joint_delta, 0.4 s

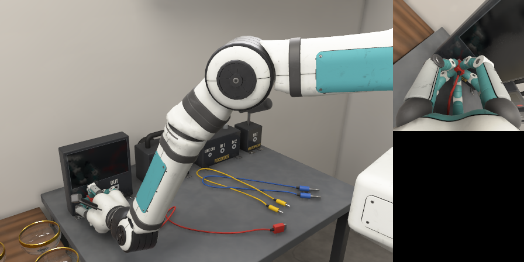R joints -28 89 67 41 -60 80, 793 230 45, 97 -12 -19, -15 -98 -10, 11, tips 0 -14 145, 13 -1 142, 3 16 144, -8 7 140, -9 -4 141. Torso joints 811. Base. Camera 35 603 573, 66 -65 -38, -70 -71 1

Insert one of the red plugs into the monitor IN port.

R517505483463523512496t500521486i474505481m487471477r515484483l521509483 B500500500
